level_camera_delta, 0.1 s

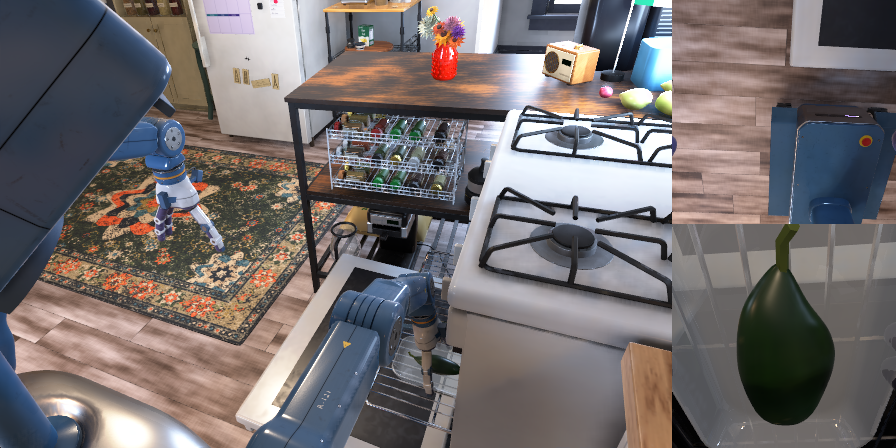R 177 900 696, 23 97 -11, 41 1 91, 125, tips 0 -74 145, 12 67 147, -12 68 147. L -353 546 779, 0 100 0, 91 0 -40, 126, tips 0 75 145, 12 -74 147, -12 -74 147. Camera 1373, -4 56 83, 100 7 0

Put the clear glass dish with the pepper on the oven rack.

R499503499500500500485t500529507i500479504m500474504 L499500499500500500500
